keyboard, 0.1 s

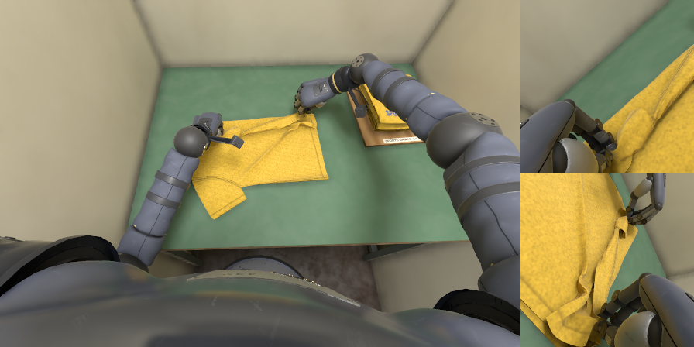R 150 596 537, -9 93 35, -98 -2 -20, 0, tips 17 50 120, 22 60 127, 5 50 122, -13 51 122, -28 53 109. L -132 606 439, 1 98 20, -6 20 -98, 0, tips 11 -51 120, 21 -55 126, 4 -58 126, -12 -50 122, -28 -52 109. Base. Head 8 63. Camera 1416, 0 89 45, 100 0 0

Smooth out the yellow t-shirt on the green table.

R> r2 w1
